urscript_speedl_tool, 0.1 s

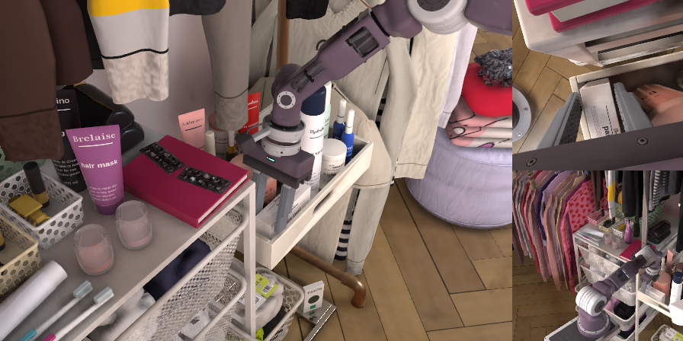R 22 717 710, -13 98 -17, -79 0 61, 43. Camera 798, 0 65 76, 100 0 0

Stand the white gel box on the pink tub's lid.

speedl(in_tool([0.000, 0.000, 0.000, 0.00, 0.00, 0.00]), a=5)
rq_move(186)
